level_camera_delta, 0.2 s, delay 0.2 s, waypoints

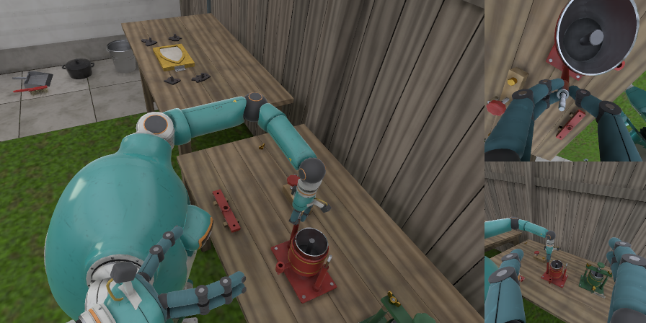R -40 458 257, 72 10 69, 69 -21 -69, 126, tips 0 -75 146, 12 74 147, -12 74 147. L 225 868 638, 1 100 4, -61 4 -79, 7, tips 0 13 146, 12 -10 147, -12 -13 147. Base. Camera 1794, 3 70 72, 100 -5 0

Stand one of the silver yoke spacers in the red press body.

R500500500500500501500 L500498500500500500502t500502500i500499500m500499500 B500499500
